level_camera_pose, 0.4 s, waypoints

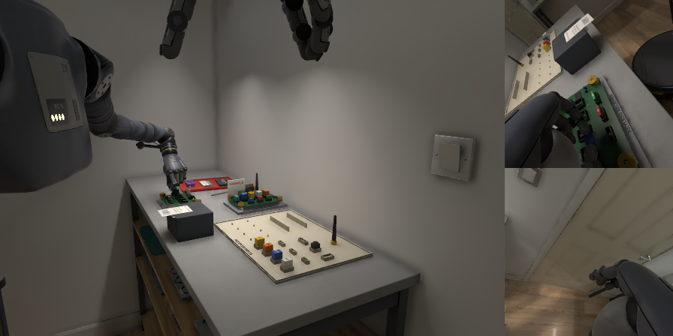R -9 -40 305, 0 100 0, 100 0 6, 96, tips 15 -12 123, 21 106 124, 4 106 125, -13 107 122, -28 104 102. L -302 359 1245, 0 100 0, -50 0 86, 7, tips 18 -31 107, 18 -61 108, 7 -45 63, -10 -43 55, -22 -42 50. Base. Camera 414, 0 21 98, 100 0 0
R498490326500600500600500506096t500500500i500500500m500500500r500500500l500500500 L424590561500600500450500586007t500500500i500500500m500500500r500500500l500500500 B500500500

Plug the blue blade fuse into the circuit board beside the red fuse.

L453588533500600500450500586000t500495497i501507497m500501501
